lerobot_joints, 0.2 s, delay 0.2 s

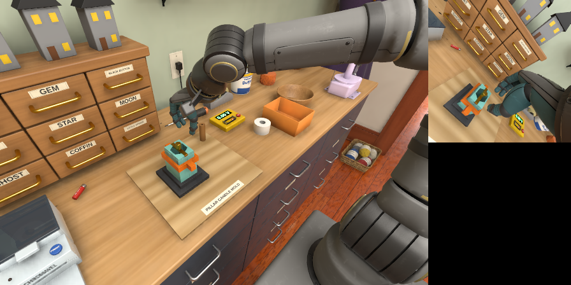R joints 98 24 123 116 -48 47 43, 476 76 224, 3 -3 -100, 100 4 3, 28, tips 12 19 105, 18 59 105, 4 60 105. Torso joints 535. Base. Camera 138 298 513, 56 -52 -65, -68 -73 0
{"j1.pos": 97.6, "j2.pos": 23.7, "j3.pos": 123.1, "j4.pos": 115.9, "j5.pos": -47.9, "j6.pos": 46.7, "j7.pos": 42.5, "grip.pos": 35, "thumb_x.pos": 12.3, "thumb_y.pos": 19.1, "thumb_z.pos": 104.6, "index_x.pos": 17.9, "index_y.pos": 59.4, "index_z.pos": 105.3, "middle_x.pos": 3.8, "middle_y.pos": 60.0, "middle_z.pos": 104.8, "t1.pos": 534.7, "forward.pos": 0.0, "left.pos": 0.0, "turn_left.pos": 0.0}

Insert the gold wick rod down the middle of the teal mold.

{"j1.pos": 98.3, "j2.pos": 24.4, "j3.pos": 124.4, "j4.pos": 116.3, "j5.pos": -48.1, "j6.pos": 47.6, "j7.pos": 43.0, "grip.pos": 35, "thumb_x.pos": 12.5, "thumb_y.pos": 19.8, "thumb_z.pos": 104.6, "index_x.pos": 17.9, "index_y.pos": 59.7, "index_z.pos": 105.4, "middle_x.pos": 3.8, "middle_y.pos": 60.1, "middle_z.pos": 104.8, "t1.pos": 534.7, "forward.pos": 0.0, "left.pos": 0.0, "turn_left.pos": 0.0}
